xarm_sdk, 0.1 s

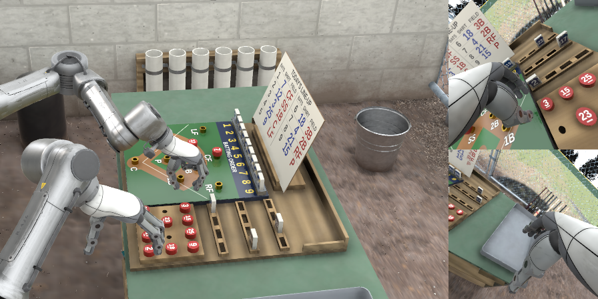R 493 -302 1190, 0 0 -100, 100 0 0, 104, tips 9 -10 133, 25 112 135, 7 113 135, -11 113 131. L 682 175 938, 0 0 -100, -100 0 0, 35, tips 14 -25 134, 26 -76 135, 7 -76 135, -11 -44 71. Base. Camera 474 -1216 2039, 18 80 -57, 98 -18 5
right.set_servo_cartesian([493.3, -301.8, 1189.8, -179.9, 0.0, 90.0])
right.set_gripper_position(850)
right.move_thumb(8.8, -10.0, 133.1)
right.move_index(24.9, 112.3, 134.9)
right.move_middle(6.5, 112.7, 135.3)
right.move_ring(-11.4, 113.1, 131.3)
left.set_servo_cartesian([681.7, 174.7, 938.2, -179.8, -0.1, -90.1])
left.set_gripper_position(284)
left.move_thumb(14.5, -25.4, 133.7)
left.move_index(25.8, -76.4, 135.2)
left.move_middle(7.1, -76.1, 135.3)
left.move_ring(-10.8, -43.6, 71.1)
base.move(0.0, 0.0, 0.0)

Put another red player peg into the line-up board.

right.set_servo_cartesian([493.4, -301.9, 1190.1, -179.9, 0.0, 90.0])
right.move_thumb(8.8, -9.9, 133.1)
left.set_servo_cartesian([676.5, 149.5, 929.1, -179.9, -0.3, -90.2])
left.set_gripper_position(281)
left.move_thumb(14.0, -24.9, 133.8)
left.move_index(25.8, -75.9, 135.2)
left.move_middle(7.1, -76.0, 135.3)
left.move_ring(-10.8, -43.4, 70.9)
base.move(0.1, 0.0, 0.0)
